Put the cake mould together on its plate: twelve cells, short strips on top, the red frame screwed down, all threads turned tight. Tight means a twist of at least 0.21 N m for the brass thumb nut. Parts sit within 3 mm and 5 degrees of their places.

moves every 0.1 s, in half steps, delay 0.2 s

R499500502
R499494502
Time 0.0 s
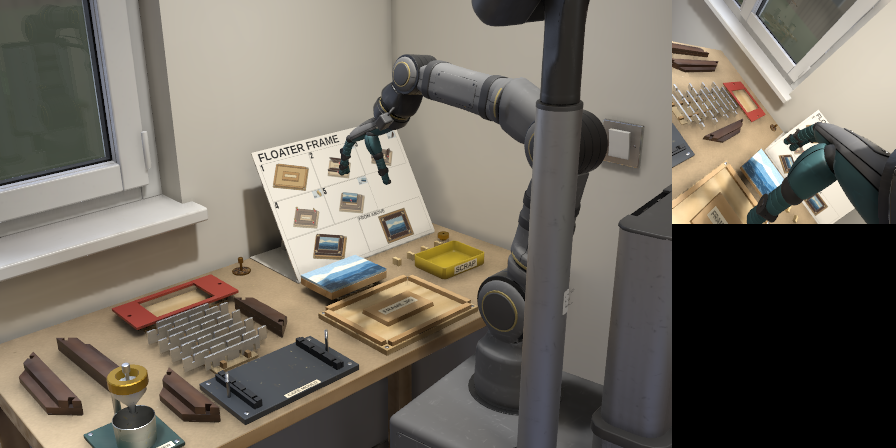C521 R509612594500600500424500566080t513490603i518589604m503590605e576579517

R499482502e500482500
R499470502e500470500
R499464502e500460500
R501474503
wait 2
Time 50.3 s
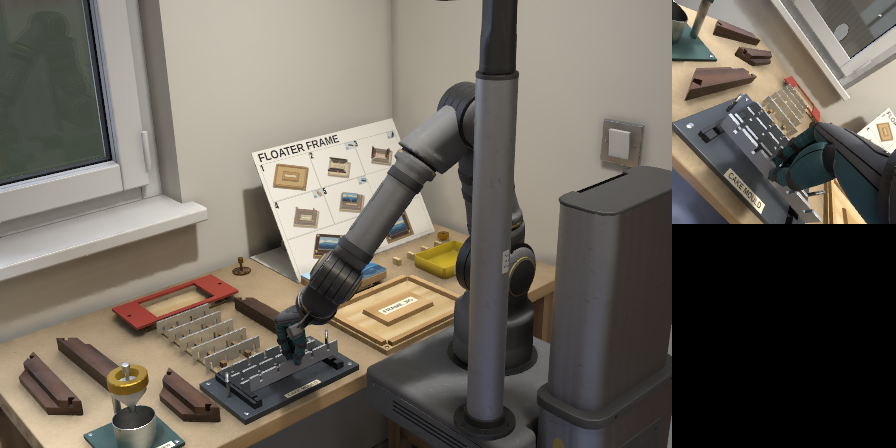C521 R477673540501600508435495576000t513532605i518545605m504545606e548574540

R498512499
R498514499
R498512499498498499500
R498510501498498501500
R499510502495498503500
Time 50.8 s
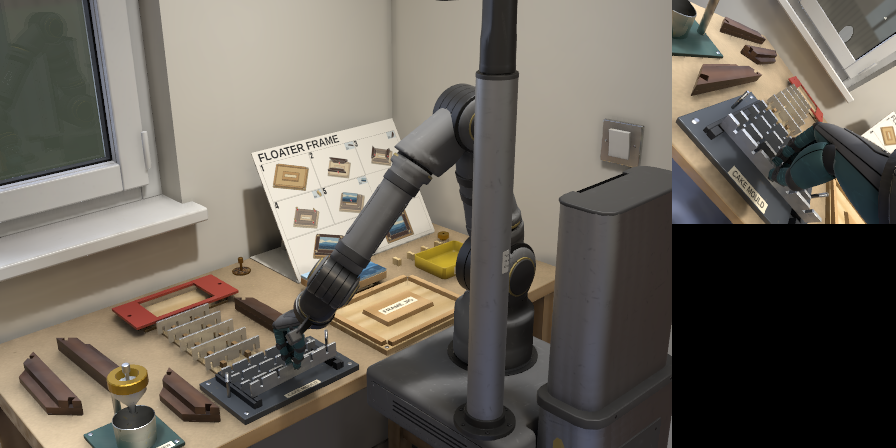C521 R476675539504600508433496574000t513532605i518545605m504545606e547574539

R501510502494500507500
R503510503493500508500
hold
R501504502497500503500
hold
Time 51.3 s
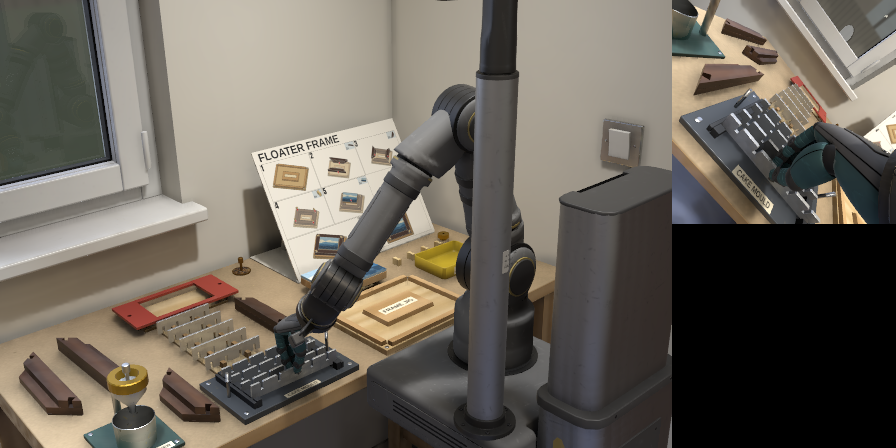C521 R476677539501600506432496574000t512532605i518545605m504545606e546574539

hold
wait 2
R499502502
R499506502502500499500
R499508502503500497500t502506498
R498510499504500495500
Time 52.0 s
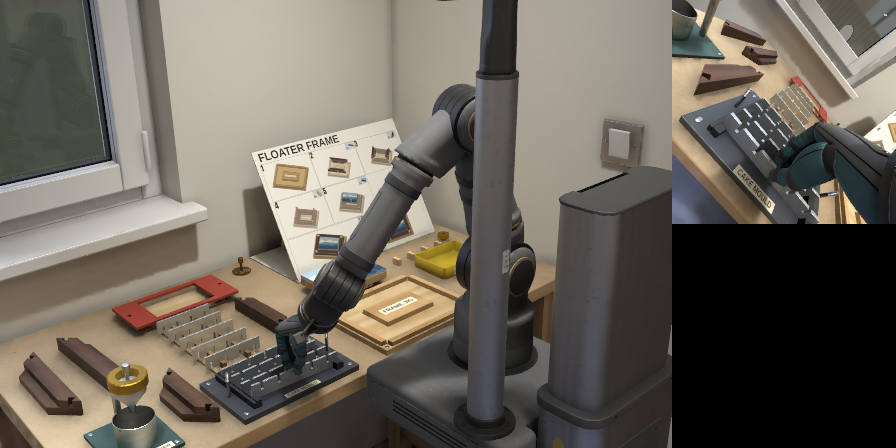C521 R477678539500600505432496574000t512532605i518545605m504545606e546574539

hold
Rt501504499i500498499m500498499
Rt500501500i500499500m500499500
Rt500499500i500501500m500501500
Rt500499500i500501500m500502500
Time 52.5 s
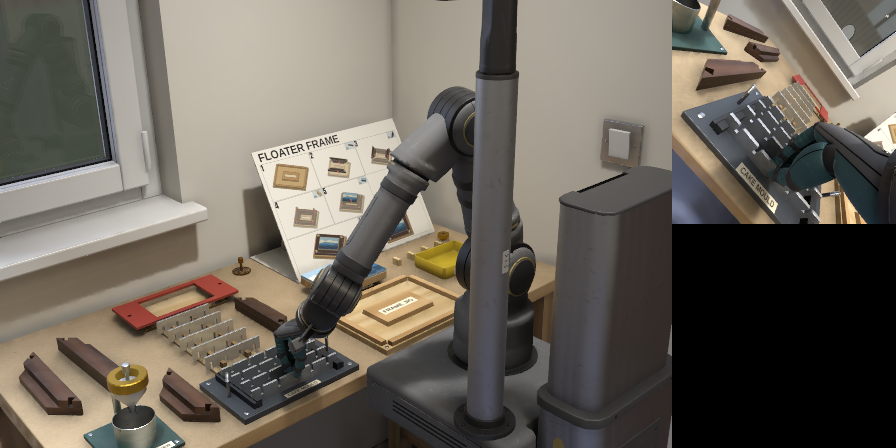C521 R476679539502600507432497574000t513532605i518545605m504545606e545575537

Rt500498500i500502500m500502500
Rt500497500i500503500m500503500
Rt500496500i500505500m500506500
Rm500505500
Rt500499500
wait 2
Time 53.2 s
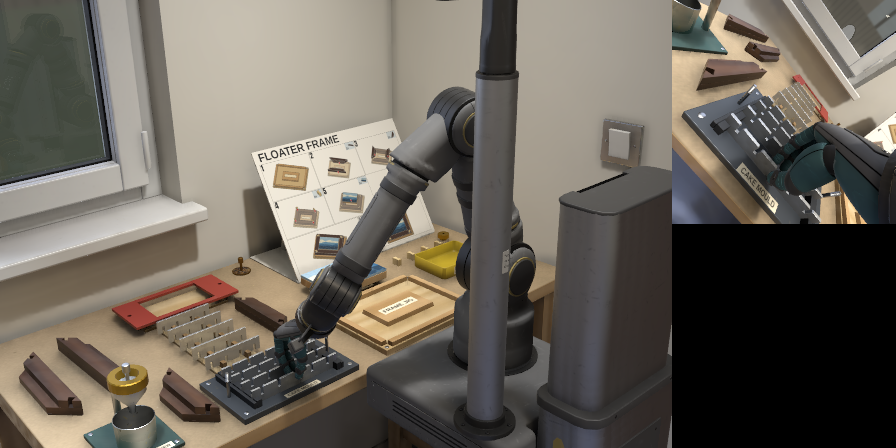C521 R476679539502600507432497574011t513527605i518551605m504551606e544575537

hold
R501486504
R496472507m499500499
R475462528499500502500
R449464552
R423472580499502502500
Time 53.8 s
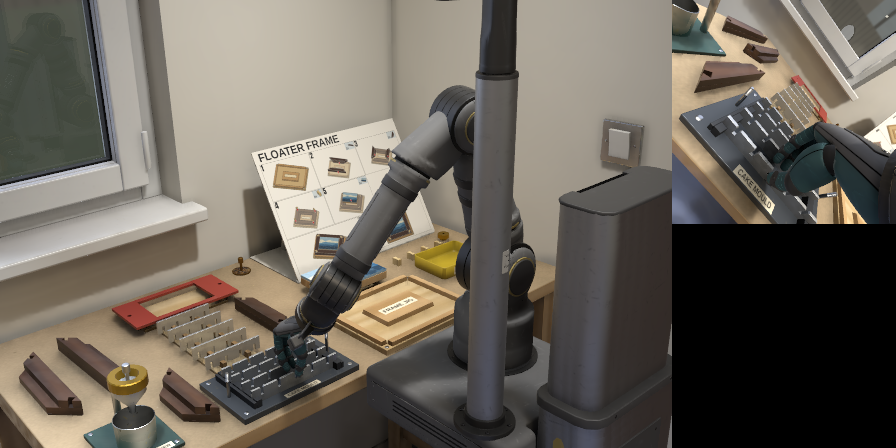C521 R476677540502600507432497574012t513527605i518552605m503552605e545574538

R405484597499502502500m501500501
R393490608499502504500
R390494614499502504500
R387496615499502504500
R387496615499502504500
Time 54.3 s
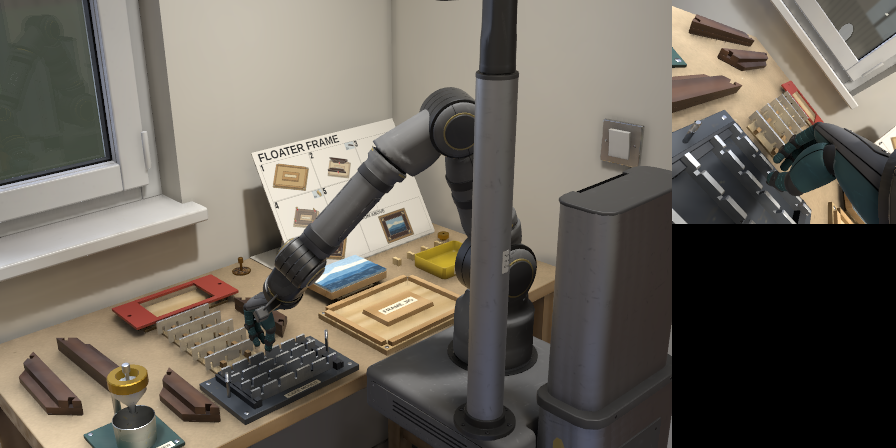C521 R463673552501600506433497574012t513527605i518552605m504552605e541576539

R387496615498502506500
R387496615
R388498613498502506500
R388498613
R393500608499502504500
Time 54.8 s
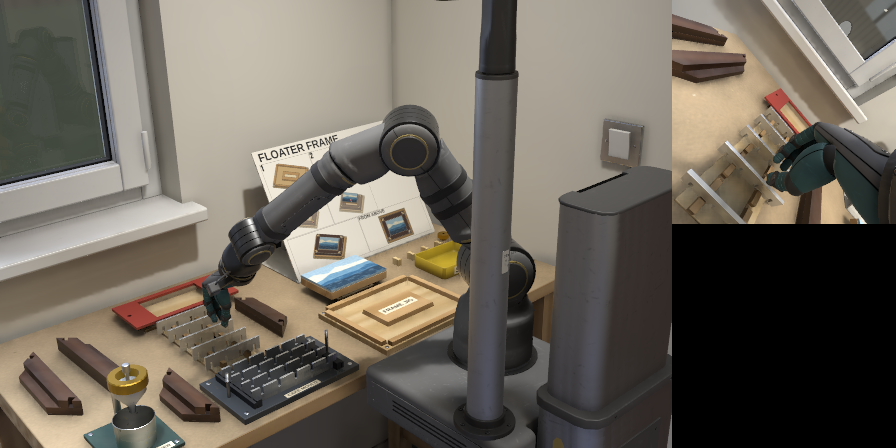C521 R439672576499600505434496575012t513527605i518552605m504552606e525582542

R402502601499502504500
R426514576
R452522549499500504500
R478522525
hold
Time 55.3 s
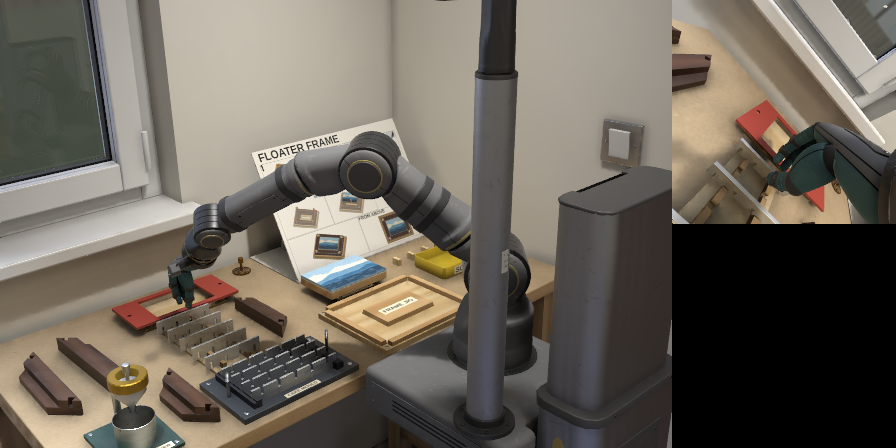C521 R420673594498600504436495576012t513527605i518552605m504552606e511595553

hold
hold
hold
hold
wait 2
R502498499
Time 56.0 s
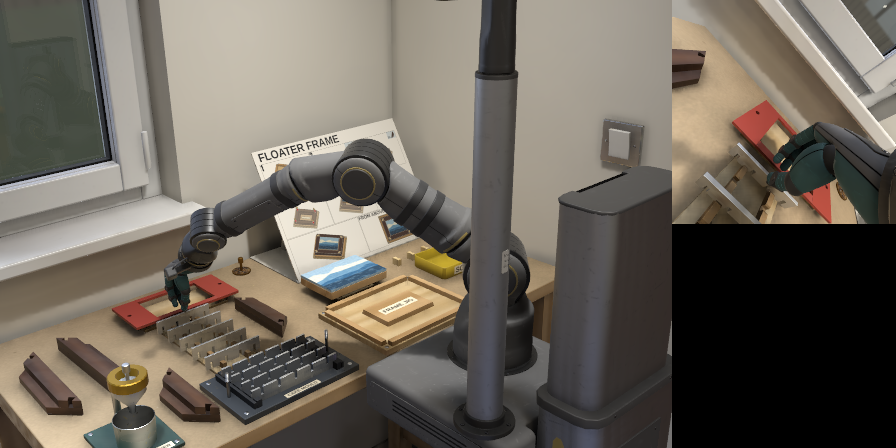C521 R418675596497600504435495576012t513527605i518552605m504552606e508599555

hold
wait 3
R501506502
R501512502
R502520501
R502524501
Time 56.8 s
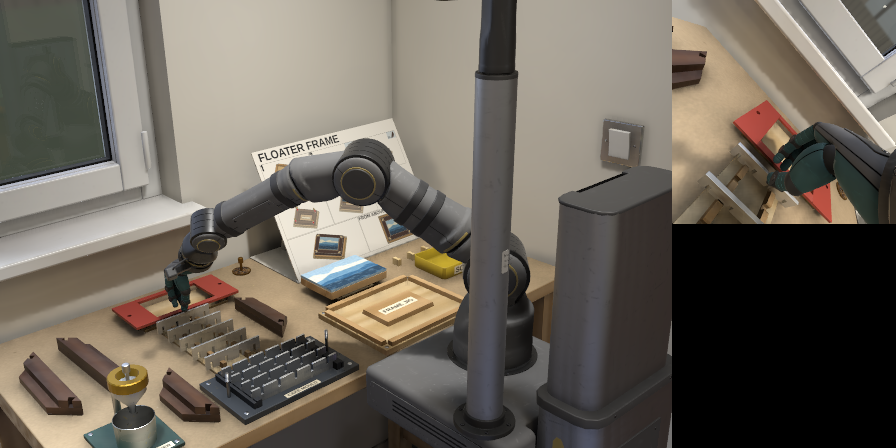C521 R419675596497600504435495576012t513527605i518552605m504552606e508598555

R502522501
R501518502
hold
hold
hold
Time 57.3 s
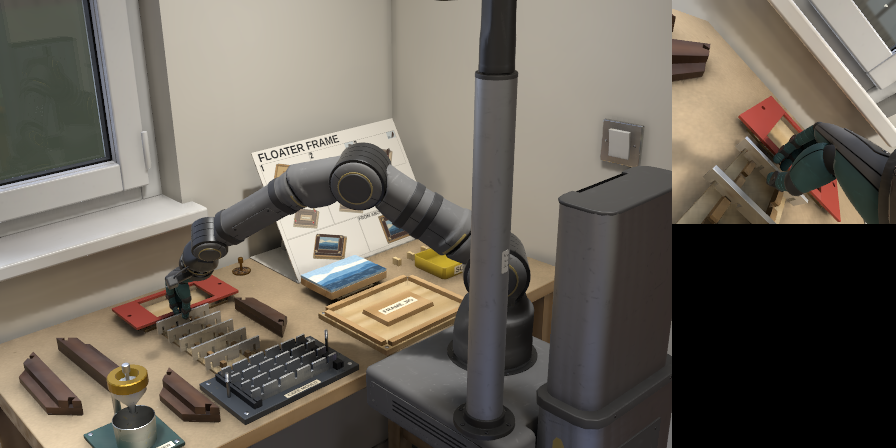C521 R419680596497600504435495576012t513527605i518552605m504552606e507600554

Rt500504500i500497500m500496500
Rt500506500i500495500m500494500
Rt500506500i500495500m500494500
Rt500506500i500494500m500494500
Rt500502500i500494500m500499500
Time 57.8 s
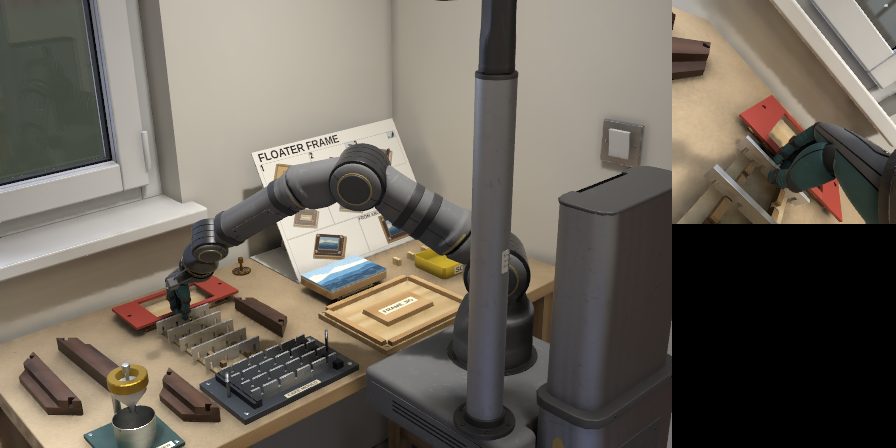C521 R419680596497600504435495576004t513531605i518548606m504547606e507600554

Rt500505498i499498499m500498498
Rt501509497i499497498m500497498
Rt501513495i499494497m500496498
Rt502513495i500495497m500496498
Ri500496497
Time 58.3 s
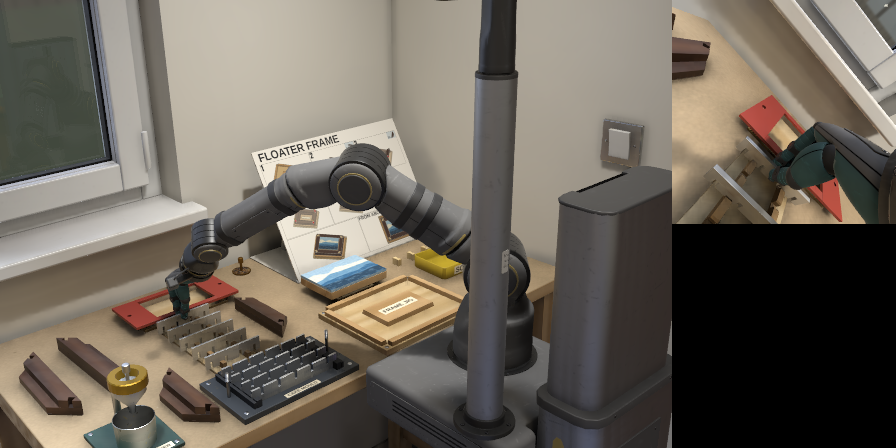C521 R419680596497600504435495576000t512532605i517544606m504545606e507600554

hold
R502496501i499495496
R502486501
R502470501
R504446501498502501500
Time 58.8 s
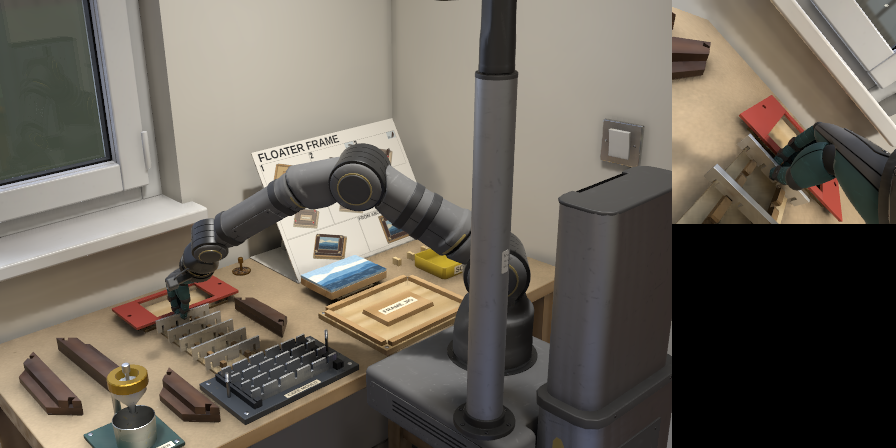C521 R419680596497600504435495576000t513534604i518546605m504546606e507600554

R511426497498508501500
R537434480500526500500t500510497i500493498
R568454461500548500500
R597478445500568500500
R614488437500580500500
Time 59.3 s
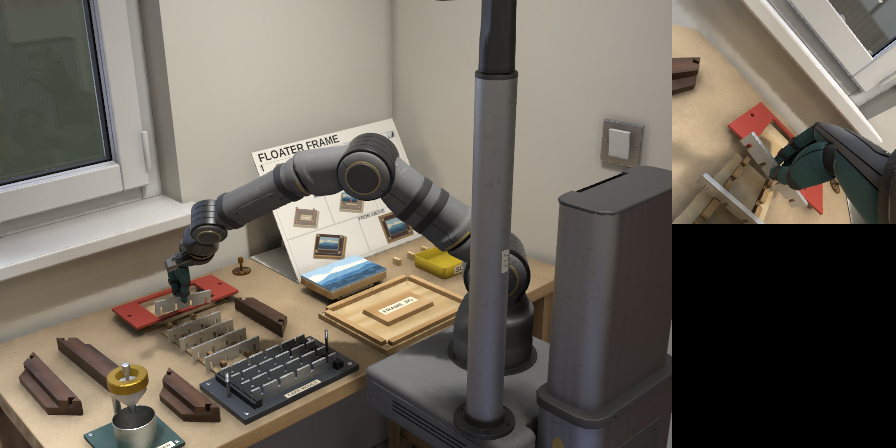C521 R421670594497600504440495580000t513534604i518546605m504546606e510596554

R622494433500586500500
R626496433501588498500
R626498431501590498500
R626500431501590498500
R626500431501590498500
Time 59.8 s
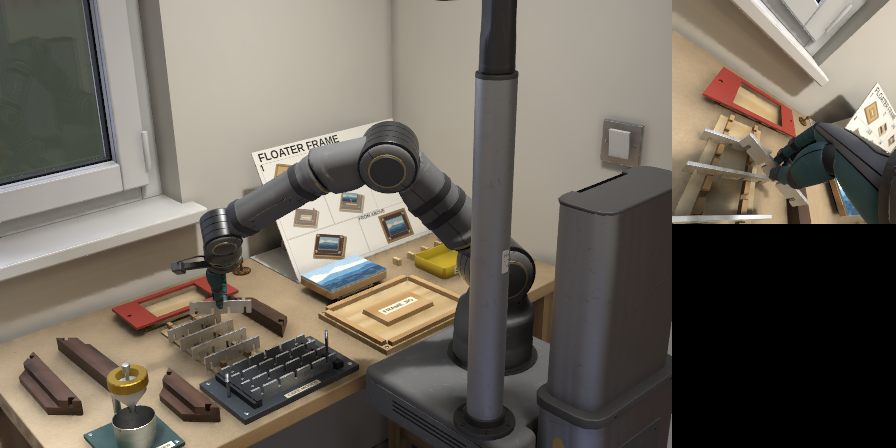C521 R442668582498600504488496599000t513534605i518546605m504546606e517588541

R626498431501590498500
R626498431501590496500
R624498432501588496500
R614500437499580496500
R599502446499570498500
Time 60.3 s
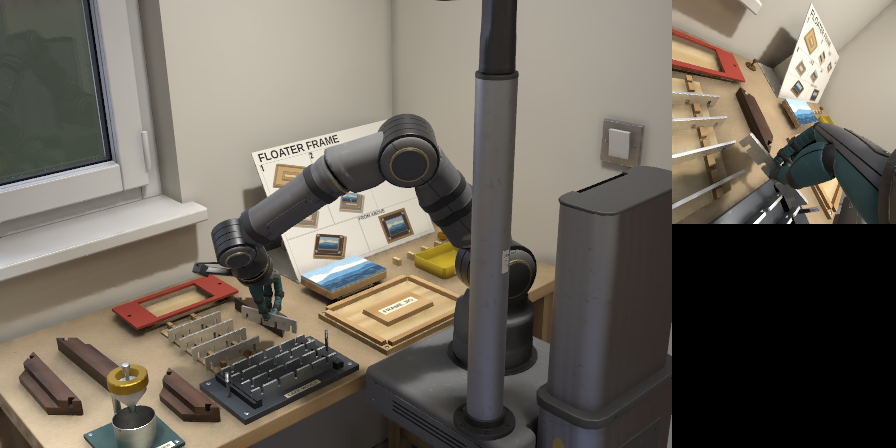C521 R466668569501600505545495589000t513534605i518546605m504546606e524584535

R572512461499552498500
R547520476501534498500
R524520488
hold
hold
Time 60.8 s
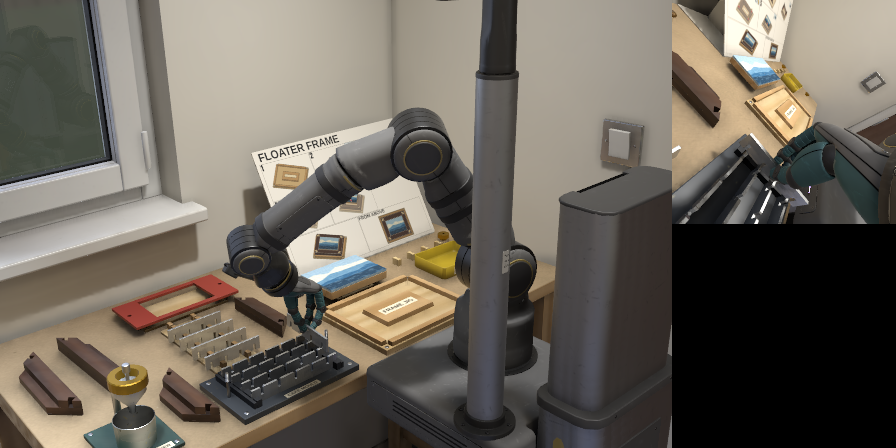C521 R481670560504600504575495566000t513534605i518546605m504546606e528582534

hold
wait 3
R499500504
hold
hold
hold
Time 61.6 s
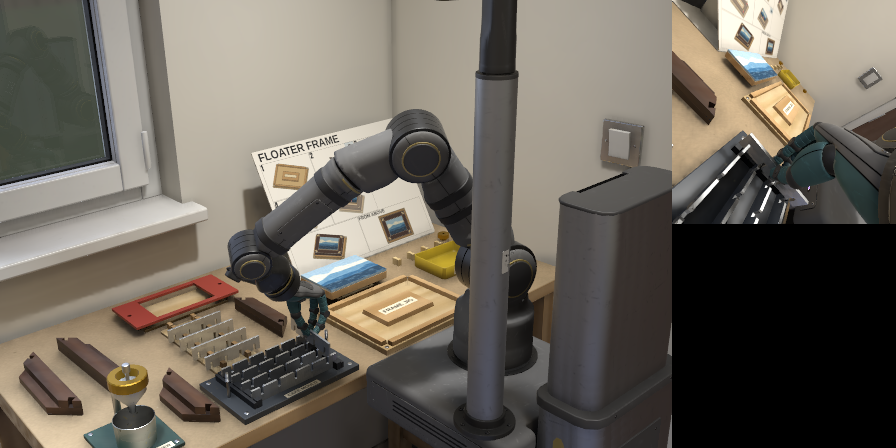C521 R482671559504600504576494565000t513534605i518546605m504546606e527582534

hold
R502502501494496498500
R502506501491492495500
R502512501491492495500
R500518500493494496500
R500522500
R502526501498498499500
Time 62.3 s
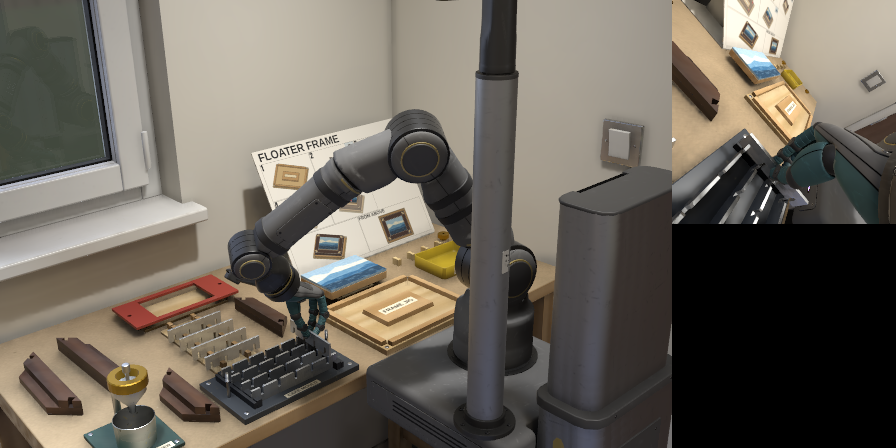C521 R482672559506600501574495567000t513534605i518546605m504546606e527583534

R501522502
R501518502
hold
hold
hold
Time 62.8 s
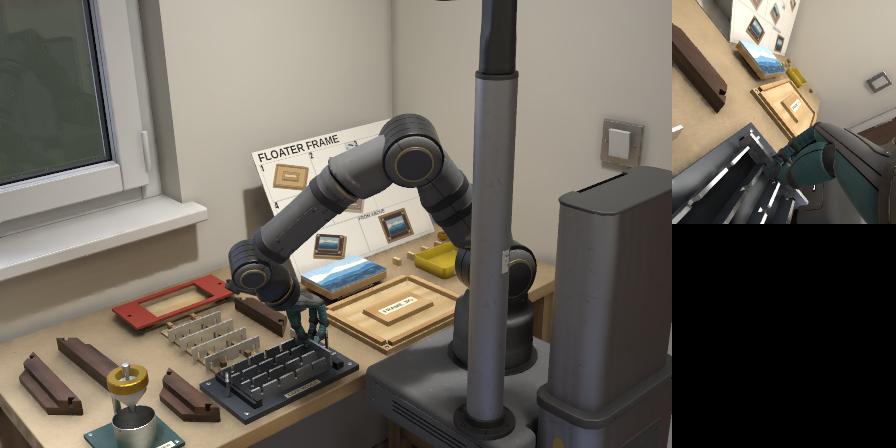C521 R482676559507600499573495568000t513534605i518546605m504546606e525584534

hold
R501504502
R501510502
R501514502
R501514502
R501510502
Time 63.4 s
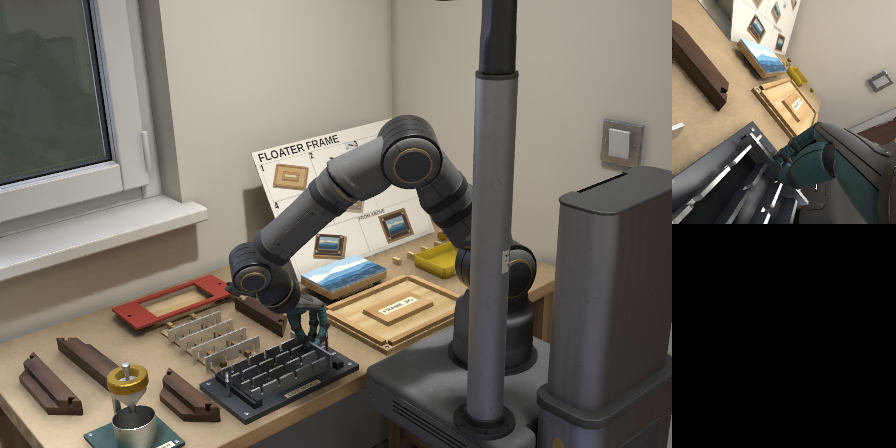C521 R482677559507600499573496568000t513534605i518546605m504546606e524585533

Rt500508497i499494498m500497499
Rt500503499i500498499m500499499
Rt500499500i500501500m500501500
Rt500499500i500502500
Rt500498500i500502500m500502500
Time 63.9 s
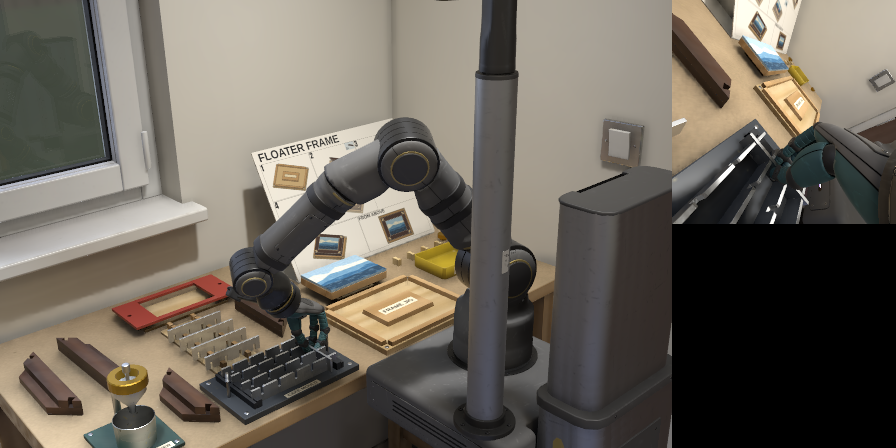C521 R482680559507600499573496568000t512533605i518546605m503546606e523585533

Rt500498500i500502500m500503500
Rt500495500i500505500m500506500
R501500502i500504500m500507500
hold
Ri500503500m500506500
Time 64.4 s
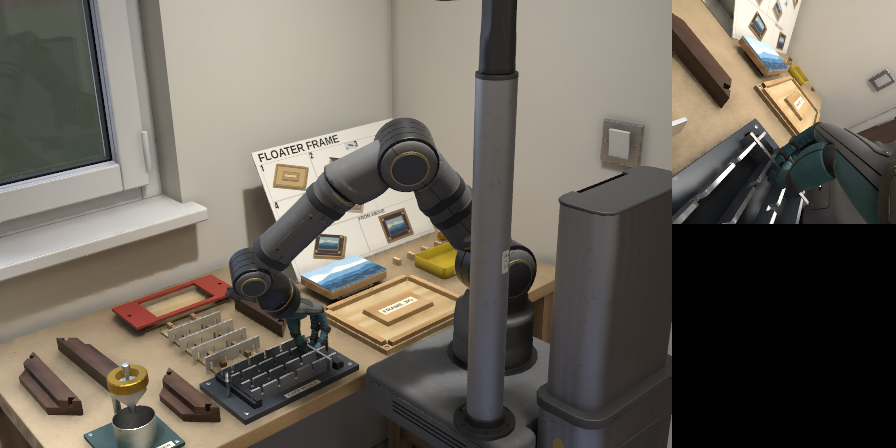C521 R482680559507600499573495568008t512529605i518550605m503548605e523585533

Rm500506501
hold
Ri500499500m500506502
Ri500499500
hold
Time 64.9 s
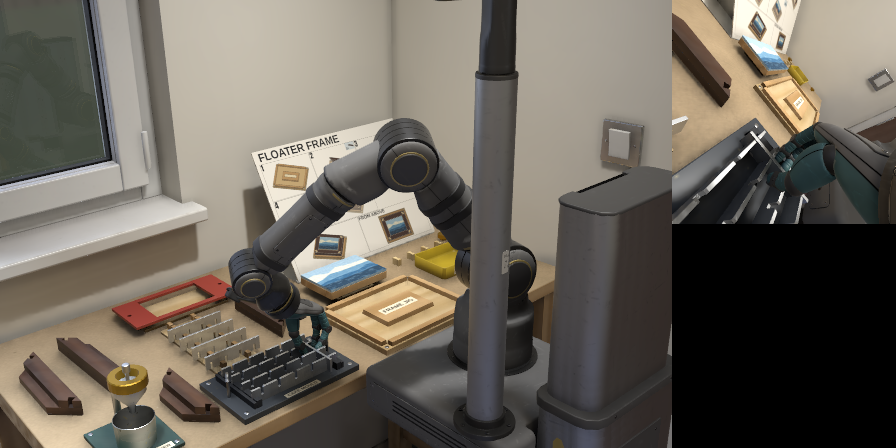C521 R482680559507600500573495568012t512527605i518553605m503551604e523585533

Rm501506502
hold
R502498507
R502488507
R498478508498496499500
R485466514498486499500i500499500
R467462522498474501500m500504501
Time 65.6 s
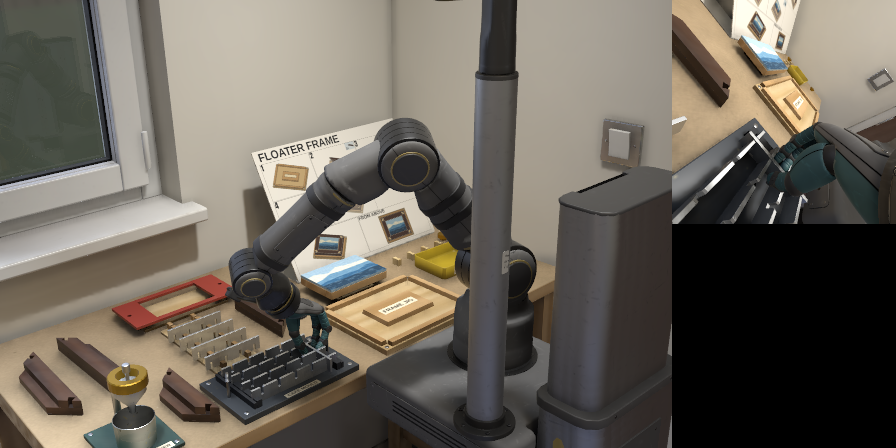C521 R482679559507600500573495568013t512527605i518552605m504553605e523585533

R442470533499456502500
R421480542499440502500m500498500
R407490548501428502500m500496499
R401494553501422504500m500496499
R399494554501420504500
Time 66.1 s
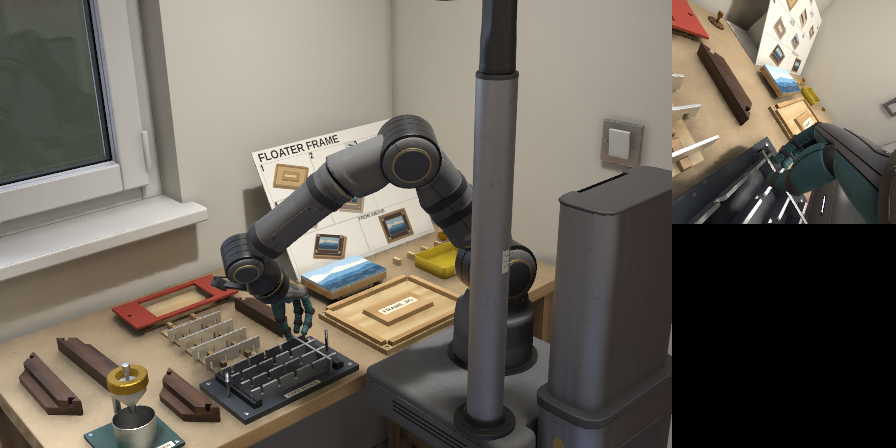C521 R474674563507600500556496583014t512527605i518552605m504555606e524584534

R399494554501418504500
R397494553501418504500
R397494553501418504500
R399496554501418504500
R399496554501420504500
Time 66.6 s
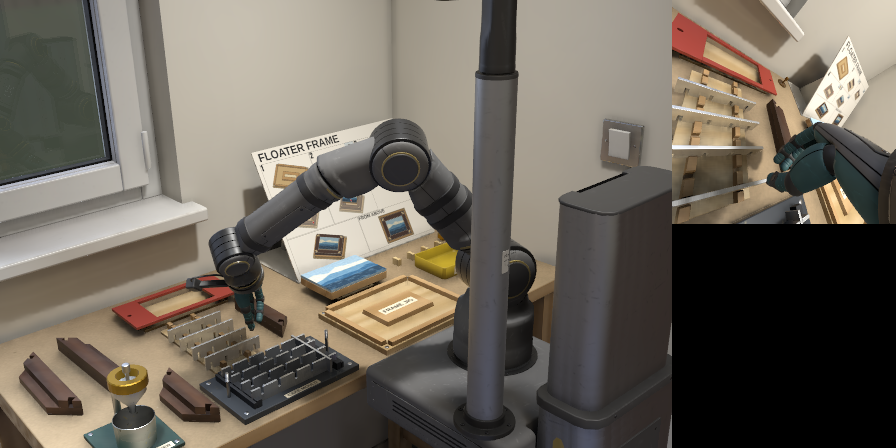C521 R454673573504600503507497600012t512527605i518552605m504552606e521586536

R399494554500420506500
R401494554500422506500
R409498548500428506500
R423502544501438504500
R447512532501456504500
